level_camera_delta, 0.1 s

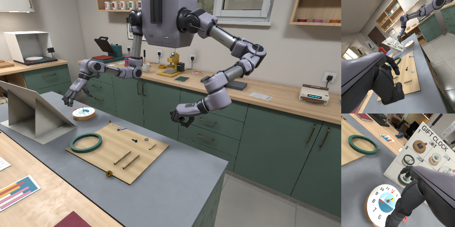R -526 469 1046, 0 100 0, -47 0 -88, 96, tips 15 -34 109, 28 126 110, 5 127 111, -18 127 108, -44 121 88. L 43 430 734, -33 94 8, 91 34 -23, 10, tips 15 -29 108, 22 -64 109, 5 -44 74, -11 -40 66, -27 -38 59. Base. Camera 1453, 1 46 89, 100 -2 0

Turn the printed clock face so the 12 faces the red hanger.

R500500500500467500500t500500500i500499500m500500500r500500500l501499501 L500500500500500500501t500500500i500501500m500500500r500501500l500500500 B500500500
